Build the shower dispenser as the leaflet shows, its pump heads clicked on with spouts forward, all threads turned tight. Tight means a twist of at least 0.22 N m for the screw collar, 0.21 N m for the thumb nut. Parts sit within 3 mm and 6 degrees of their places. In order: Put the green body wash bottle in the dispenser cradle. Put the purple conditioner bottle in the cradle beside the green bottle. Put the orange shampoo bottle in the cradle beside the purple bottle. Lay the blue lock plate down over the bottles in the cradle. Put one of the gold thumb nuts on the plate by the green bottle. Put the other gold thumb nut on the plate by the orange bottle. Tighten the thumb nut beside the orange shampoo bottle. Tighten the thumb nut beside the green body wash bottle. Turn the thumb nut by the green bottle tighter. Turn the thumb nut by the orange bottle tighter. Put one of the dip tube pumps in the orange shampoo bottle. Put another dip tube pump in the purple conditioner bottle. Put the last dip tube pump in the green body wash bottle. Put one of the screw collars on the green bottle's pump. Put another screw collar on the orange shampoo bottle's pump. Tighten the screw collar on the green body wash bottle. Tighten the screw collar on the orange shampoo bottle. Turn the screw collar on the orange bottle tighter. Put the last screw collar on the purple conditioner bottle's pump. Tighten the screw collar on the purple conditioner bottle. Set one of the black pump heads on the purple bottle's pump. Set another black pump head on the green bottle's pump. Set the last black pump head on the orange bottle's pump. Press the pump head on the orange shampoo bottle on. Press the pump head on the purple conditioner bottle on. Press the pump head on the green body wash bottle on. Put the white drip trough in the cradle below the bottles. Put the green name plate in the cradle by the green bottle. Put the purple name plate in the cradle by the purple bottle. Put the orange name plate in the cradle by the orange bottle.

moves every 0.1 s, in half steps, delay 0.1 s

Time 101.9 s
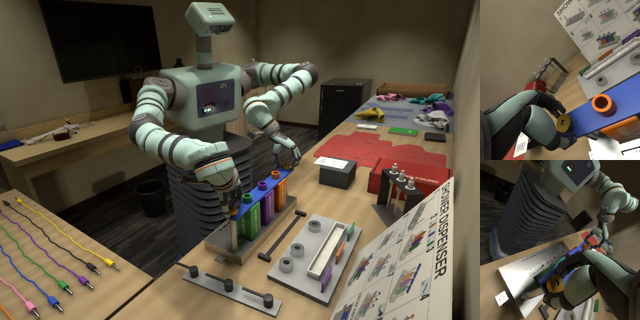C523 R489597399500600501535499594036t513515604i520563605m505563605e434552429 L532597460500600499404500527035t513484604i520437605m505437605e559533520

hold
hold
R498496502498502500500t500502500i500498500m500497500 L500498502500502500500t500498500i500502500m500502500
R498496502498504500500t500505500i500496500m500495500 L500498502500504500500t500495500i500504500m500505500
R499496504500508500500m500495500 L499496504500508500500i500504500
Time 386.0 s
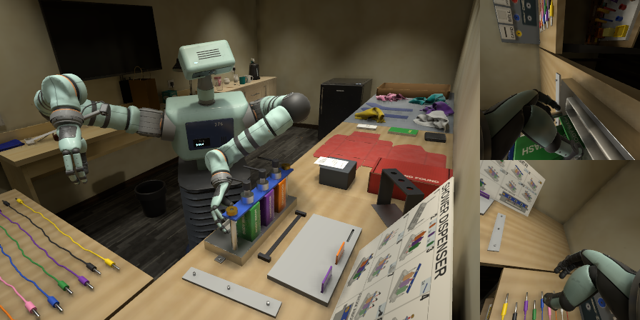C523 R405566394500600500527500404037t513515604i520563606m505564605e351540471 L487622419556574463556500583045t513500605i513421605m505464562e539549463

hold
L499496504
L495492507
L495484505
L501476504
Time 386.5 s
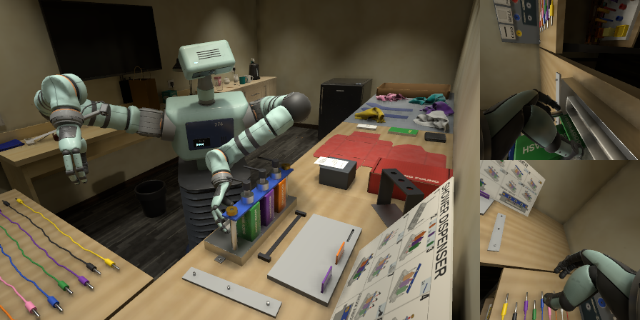C523 R405566394500600500527500404037t513515604i520563606m505564605e351540471 L487621420556574463556500583045t513500605i513421605m505464562e539549463

L508474509
L512478512
R503496504 L510484508
hold
hold
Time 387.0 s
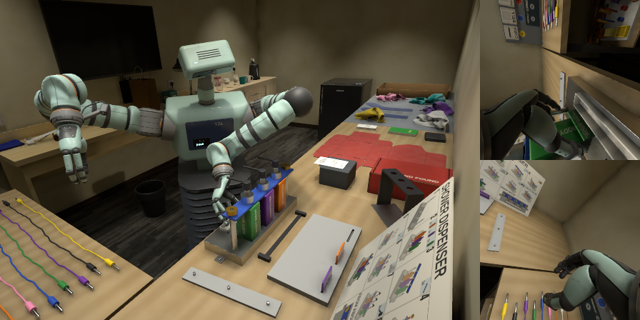C523 R405566395500600500527500404037t513515604i520563606m505564605e351540471 L489616421556574462556500583045t513500605i513421605m505464562e541545465

hold
hold
hold
hold
hold
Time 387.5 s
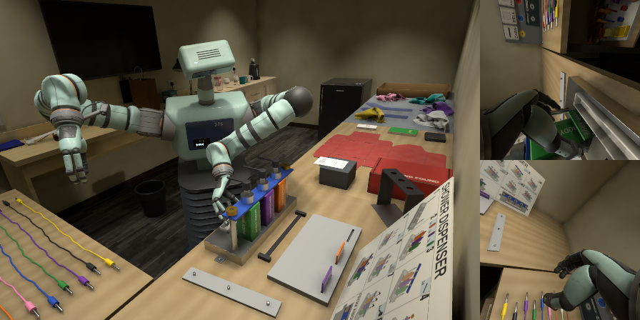C523 R405566395500600500527500404037t513515604i520563606m505564605e351540471 L488616421556574463556500583045t513500605i513421605m505464562e541545464

hold
hold
hold
hold
hold
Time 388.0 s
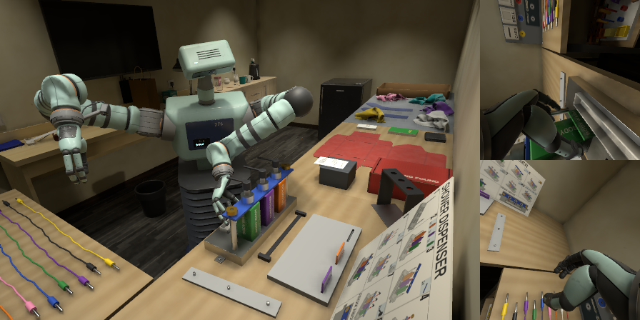C523 R405566395500600500527500404037t513515604i520563606m505564605e351540471 L488616421556574463556500583045t513500605i513421605m505464562e541545465

hold
L486486513t499504500i500496500
L470472524t499509499i500491499
L457456532e460462503
L454442535t500505499
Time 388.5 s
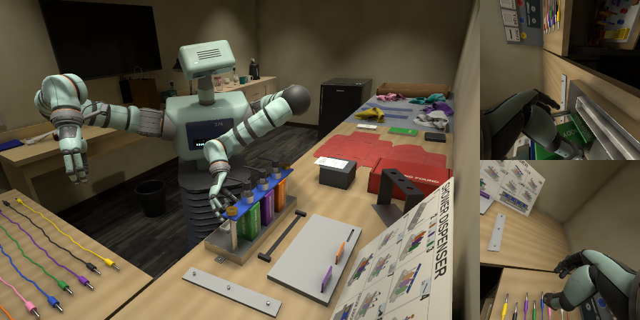C523 R405566394500600500527500404037t513515604i520563606m505564605e351540471 L485614423556574462556500583051t512504605i513417605m505464562e538543464

L468422524
L490404510
L513402493502500502500
L530410478503500504500
L553432457503500507500
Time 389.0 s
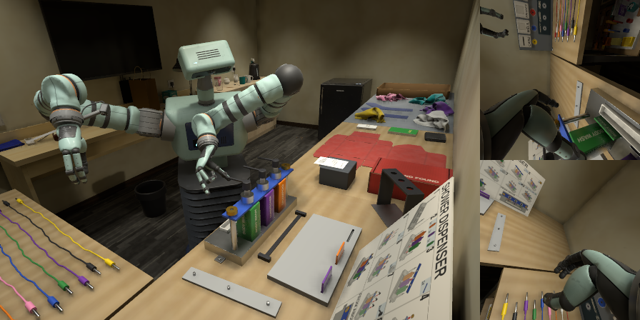C523 R405566395500600500527500404037t513515604i520563606m505564605e351540471 L479592427556574463556500583058t512509604i513412604m505464562e536529471

L569456442506502509500
L578478437508502511500
L581490434506500511500
L579494434506500511500
L579496434506500511500
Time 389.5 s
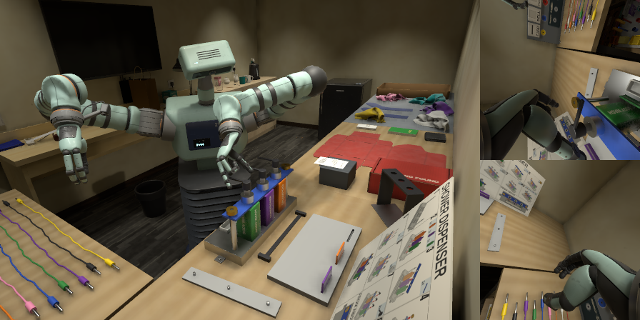C523 R405566394500600500527500404037t513515604i520563606m505564605e351540471 L499582409547582468557500582058t512509604i513412604m505464562e559535476

L579496434506500511500
L581498434506502511500
L579498434506502511500
L577498435506500509500
L574504437506500509500
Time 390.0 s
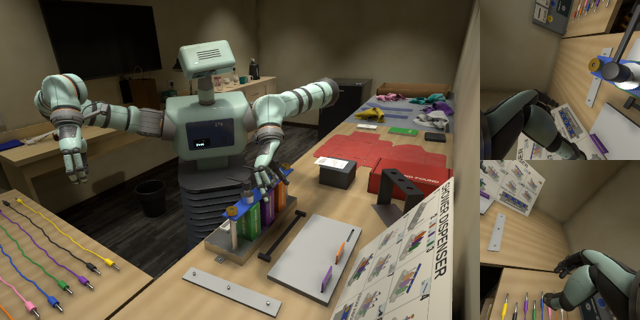C523 R405566395500600500527500404037t513515604i520563606m505564605e351540471 L518582392538589474557500582058t512509604i513412604m505464562e565543477

L569512442506502509500
L562524450503502507500
L553536457503500506500
L540548466503500506500
L528554476501500504500
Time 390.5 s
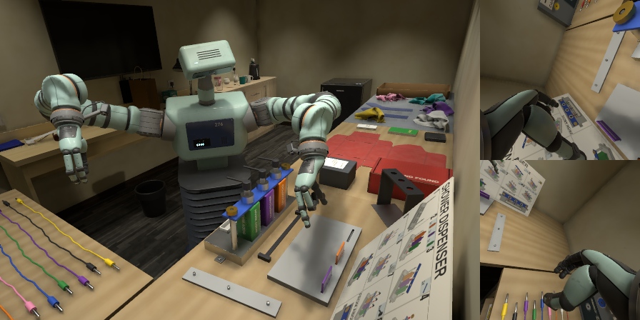C523 R405566395500600500527500404037t513515604i520563606m505564605e351540471 L537588376531593479558499582058t512509604i513412604m505464562e563553472

L520556486500500502500
L513556492e488532488
L507556497e490528490
L502554500500500500500e493530493
L500546502e492530491
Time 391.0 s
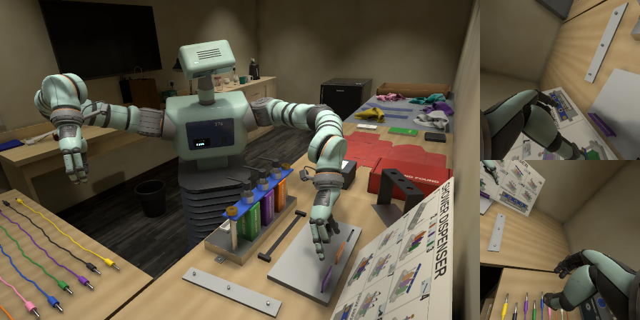C523 R405565395500600500527500404037t513515604i520563606m505564605e351540472 L542604371528594480558500582058t512509604i513412604m505464562e561562469

L501538504e495524495
L501520504
hold
hold
L499496504
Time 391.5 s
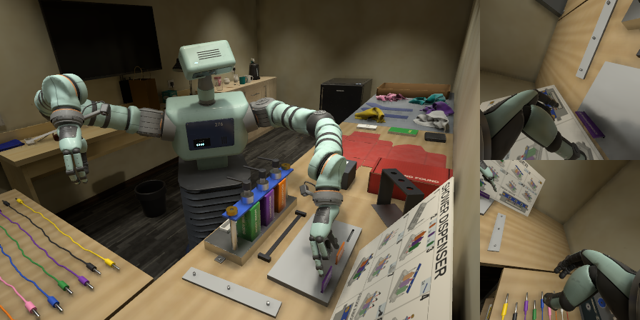C523 R405566395500600500527500404037t513515604i520563606m505564605e351540471 L542613371528594480558500582058t512509604i513412604m505464562e561566469

hold
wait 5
L501500504
L499518504500500502500
L499538504
L499542504
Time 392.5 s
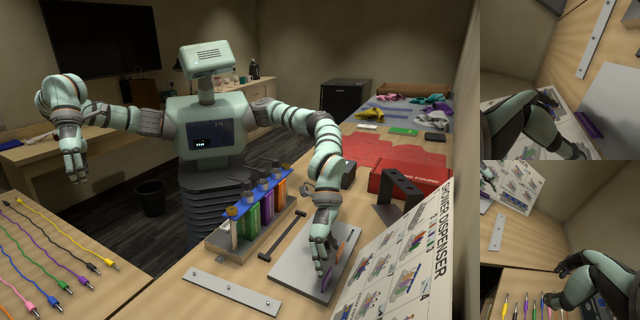C523 R405566395500600500527500404037t513515604i520563606m505564605e351540471 L542615371528594481558500582058t512509604i513412604m505464562e561567469

L501540504498500500500
L501528504
L499516504
L499506504
hold
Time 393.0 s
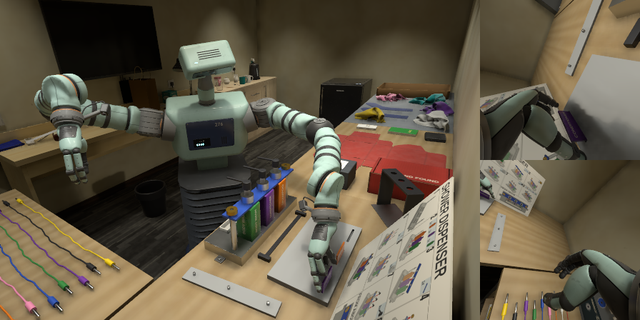C523 R405566395500600500527500404037t513515604i520563606m505564605e351540471 L542625371527594480558500582058t512509604i513412604m505464562e560572469

L501496504
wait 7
Lt500492501i500508501
Lt500487501i500513501
Lt500486501i500514501
Lt500489500i500511500
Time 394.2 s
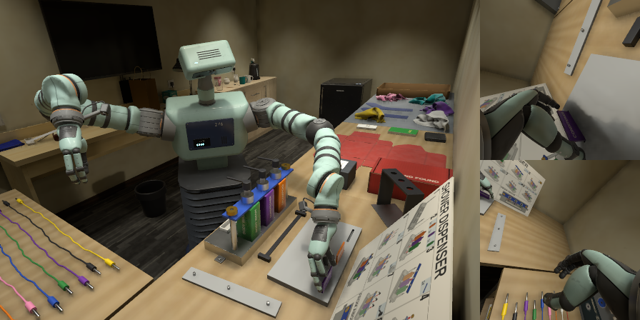C523 R405566395500600500527500404037t513515604i520563606m505564605e351540471 L542625371528594480558500582044t513500605i513422605m505464562e561573469

Lt500497500i500504500
Lt500492500i500509500m500500498
Lt501486500i501514500m500500497
Lt501485500
Lt501483499i501515499m500500497
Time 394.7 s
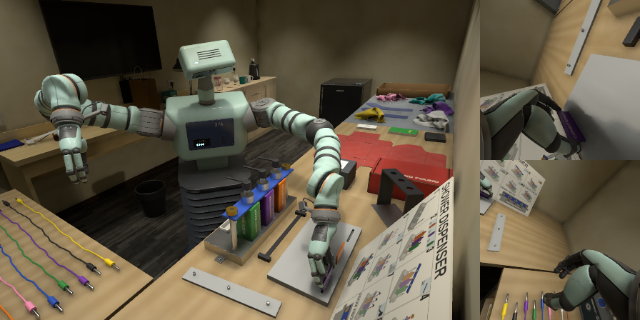C523 R405566395500600500527500404037t513515604i520563606m505564605e351540471 L542625371528594480558500582038t513496605i513428605m505463561e561573469

Lm500500497
Lt501484499
Lm500500497
hold
hold
Lt500485499m500500498
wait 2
Lm500499499
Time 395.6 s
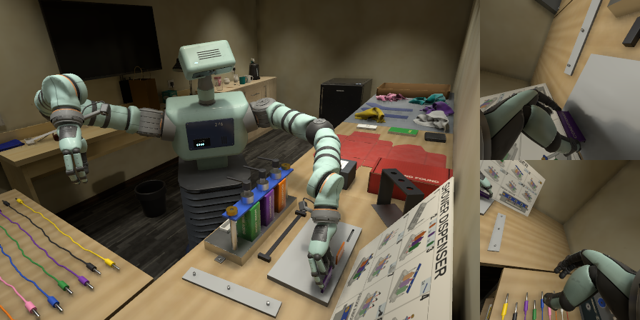C523 R405566395500600500527500404037t513515604i520563606m505564605e351540471 L542625371528594480558500582037t513495605i512428606m505463554e561573469

hold
L499496504
hold
hold
L501476504
L501452504
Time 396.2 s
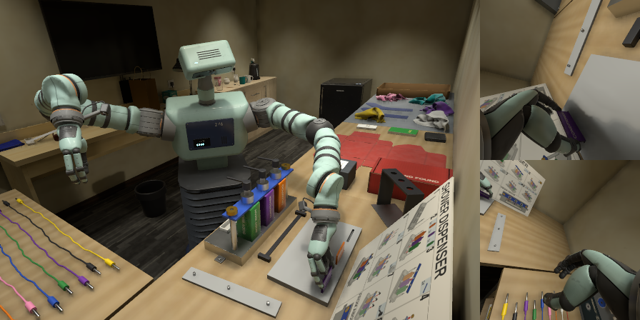C523 R405566395500600500527500404037t513515604i520563606m505564605e351540471 L541625371528594480558500582037t513495605i512428606m505462553e561573469

L499428504
L499410504
L501400504e492452500
L501394504
L499392504
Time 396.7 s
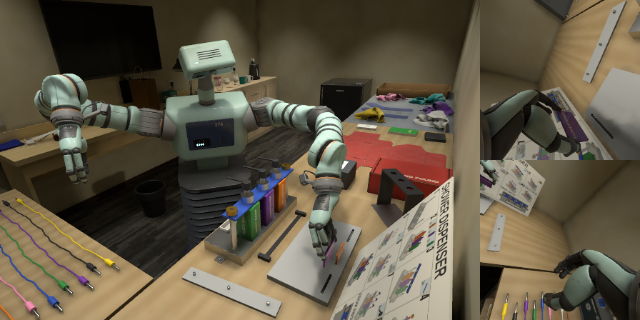C523 R405566395500600500527500404037t513515604i520563606m505564605e351540471 L541600371528594480558501582037t513495605i512428606m505462553e561560470

L495394507
L486396513500500498500
L473400521497500496500
L460410534497500494500t500486499i501514499e492448512
L445422543495500493500
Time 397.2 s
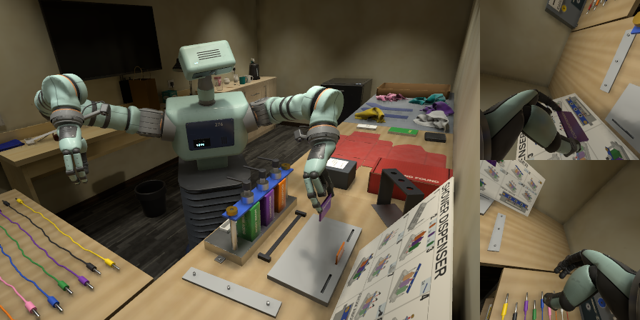C523 R405566394500600500527500404037t513515604i520563606m505564605e351540471 L535573375530593479558500581037t513495605i513428606m505462553e558546471

L432438551495500493500
L423454557494500491500
L420470560494500491500
L418480562494500491500
L416490563494500491500
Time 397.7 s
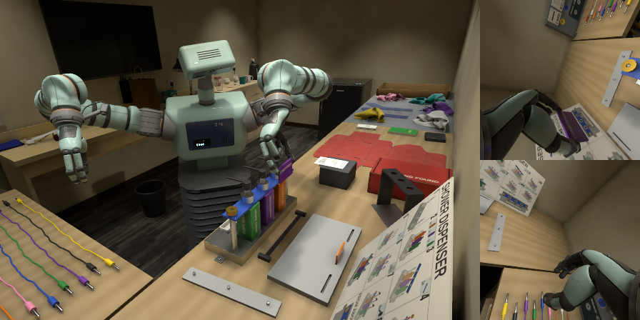C523 R405566395500600500527500404037t513515604i520563606m505564605e351540471 L517562389537589473558500582037t512495605i513428606m505462553e559536476

L414496563494500491500
L414504563494498489500e465468500
L416512563494500489500e457466498
L418524562494500491500
L422534559495500493500
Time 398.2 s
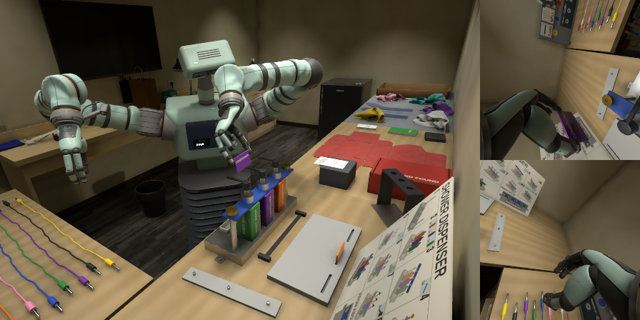C523 R405566395500600500527500404037t513515604i520563606m505564605e351540471 L493563405546582467558500582037t512495605i513428606m505462553e551527478

L430550552495500493500
L439566546495500493500
L452578537497500494500
L465588529497500496500
L477594521
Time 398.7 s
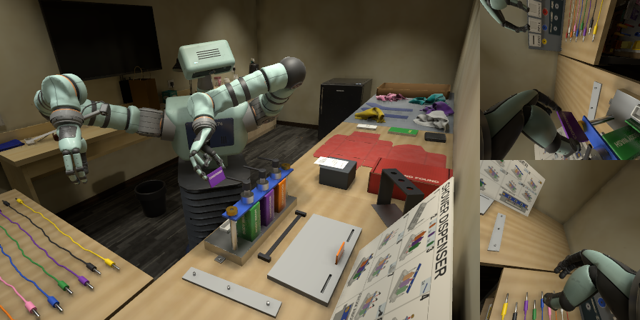C523 R405566395500600500527500404037t513515604i520563606m505564605e351540471 L476581417552577464557500582037t512495605i513428606m505462553e537525473

L488590512500500500500
L497572507
L501550504
L501524504
hold
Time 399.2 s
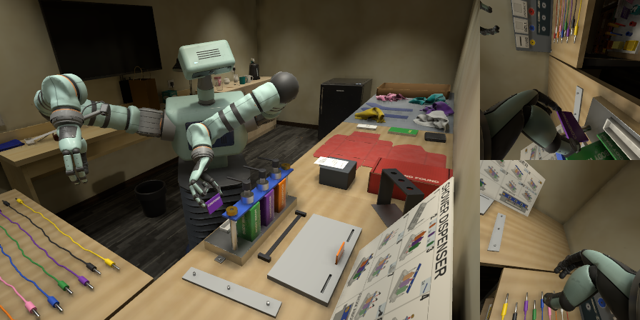C523 R405566394500600500527500404037t513515604i520563606m505564605e351540471 L474602419553577463557500582037t512495605i513428606m505462553e531534467

L500498502
hold
B499501500
B493506499
B483516498
B473526498
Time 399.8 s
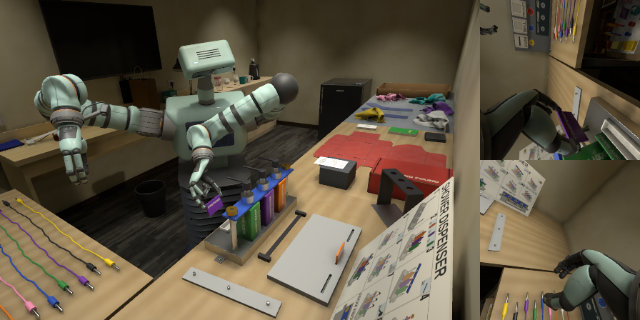C523 R405566395501600500527500404037t513515604i520563606m505564605e352540473 L474603420553577464557499582037t512495605i513428606m505462553e531535468

B466533497
B464535496
B466532497
L497502494 B474525498
B485514498
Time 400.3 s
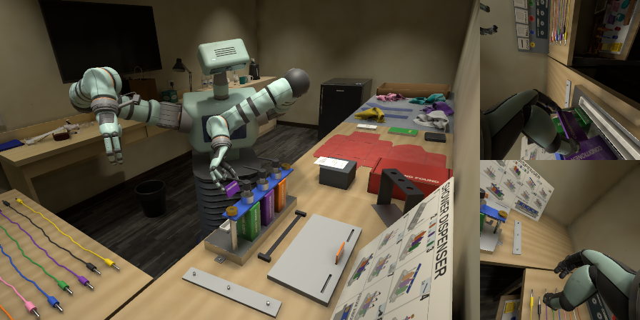C523 R419564418500600499526499403037t513515604i520563606m505564605e364540494 L487601442552577462558501581037t512495605i513428606m505462553e544535487

hold
hold
hold
hold
hold
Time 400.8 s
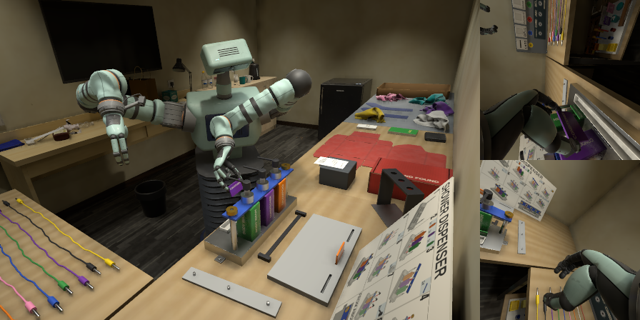C523 R419567420501600500525500403037t513515604i520563606m505564605e367540499 L488603444552577463559499581037t512495605i513428606m505462553e546535491

hold
hold
hold
hold
hold
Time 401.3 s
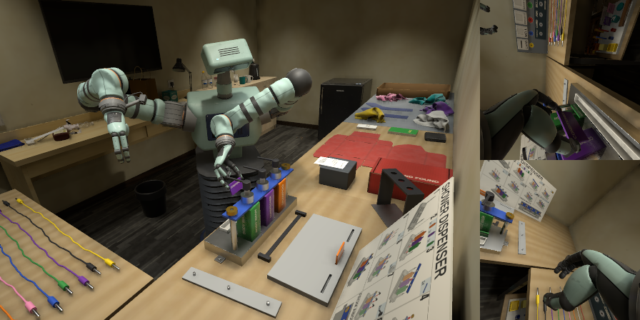C523 R420566421500600500525500403037t513515604i520563606m505564605e367540499 L489602445552577463559500581037t512495605i513428606m505462553e546535491

L505516503
L508536500
L517542493500498500500
L526542485
L529534482
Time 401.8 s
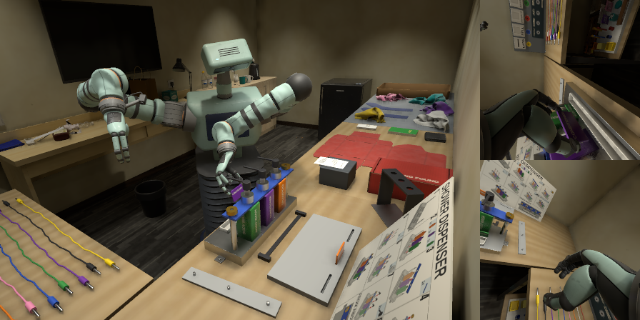C523 R420566421500600500525500403037t513515604i520563606m505564605e367540499 L490609444552577463558500581037t512495605i513428606m505462553e547539489

L531526482
L530520484
L526516487
L515508493
hold
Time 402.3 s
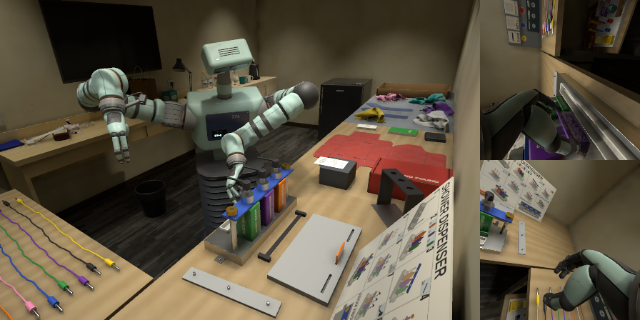C523 R420566421500600500525500403037t513515604i520563606m505564605e367540499 L498617439552577463558500582037t512495605i513428606m505462553e553546488

hold
hold
L500504500497498496500
L502508500495496495500
L502508500
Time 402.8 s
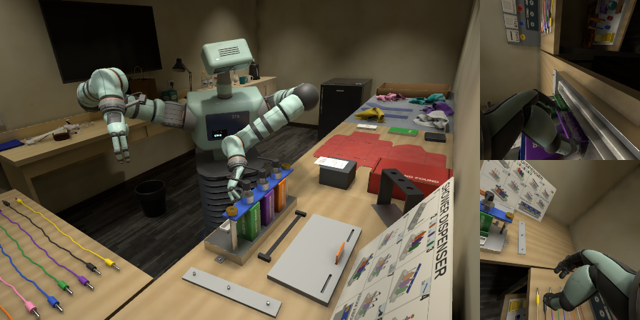C523 R420566421500600500525500403037t513515604i520563606m505564605e367540499 L498619438555575463557500582037t512495605i513428606m505462553e551547487

L502506500
L504504499
L502502500
L503500504
L505500505
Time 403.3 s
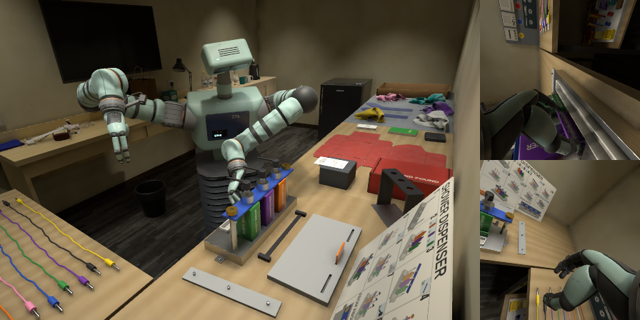C523 R420566421500600500525500403037t513515604i520563606m505564605e367540499 L499620437555575462556500583037t512495605i513428606m505462553e551549487

hold
L504500501
L504500499
L506500497
L509500496
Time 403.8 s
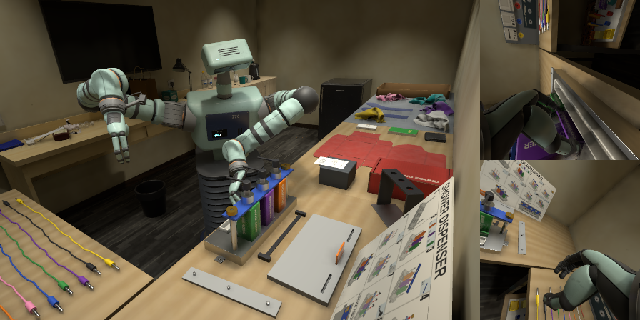C523 R420566421500600500525500403037t513515604i520563606m505564605e367540499 L499621437555575462556500583037t512495604i513428606m505462553e552549487

L509502496
L510504498t502485499i501513499
L508502499
L504500499
L500500502
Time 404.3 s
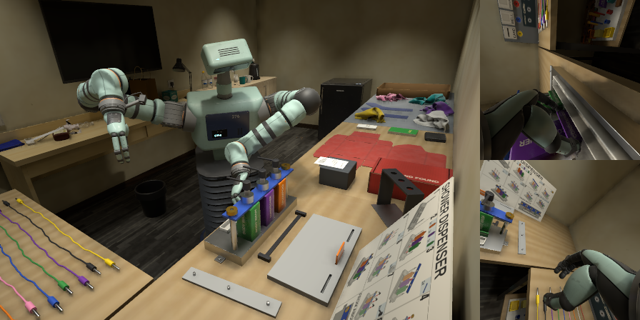C523 R420566421500600500525500403037t513515604i520563606m505564605e367540499 L501622436555575462556500583037t513495604i513428605m505462553e553550487

hold
hold
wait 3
L502498502
hold
hold
